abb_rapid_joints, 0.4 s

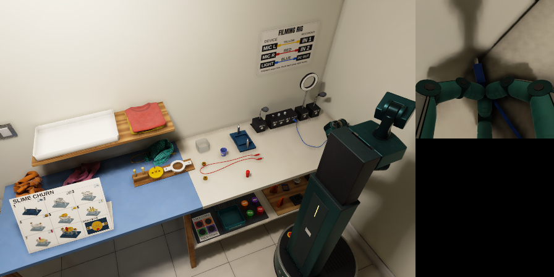R joints -68 36 68 -67 -61 -115, 452 503 808, 59 14 -79, -77 -18 -61, 2, tips 0 -10 137, 9 5 138, -7 4 138. Torso joints 536. Base. Camera -987 -592 2196, 26 69 -68, 93 -37 -2
MoveAbsJ [-68.5,36.2,68.3,-66.7,-60.9,-114.6], vmax, fine, tool0;
g_MoveTo 2.3;
Set_thumb [0.0,-9.5,136.6];
Set_index [8.9,5.1,137.6];
Set_middle [-7.4,4.3,137.7];
Set_torso [536.3];
Set_base [0.0,0.0,0.0];

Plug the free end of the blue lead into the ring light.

MoveAbsJ [-69.0,32.8,75.5,-63.1,-59.9,-120.0], vmax, fine, tool0;
g_MoveTo 0.0;
Set_thumb [0.0,-1.1,136.0];
Set_index [6.5,3.9,136.4];
Set_middle [-5.2,3.1,136.4];
Set_base [0.2,0.0,0.0];
